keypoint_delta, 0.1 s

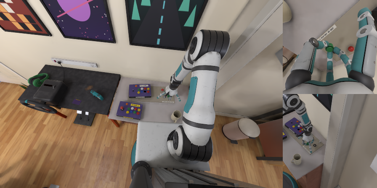R 249 886 470, 0 100 0, 13 0 99, 20, tips 0 -18 146, 98 -32 141, 11 14 146, -11 15 146, -97 -31 141. Camera 971, 0 87 49, 100 0 0

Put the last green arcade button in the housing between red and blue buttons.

R451500517503500513498500484t500512493i493502504m493491494r507491494l503501502
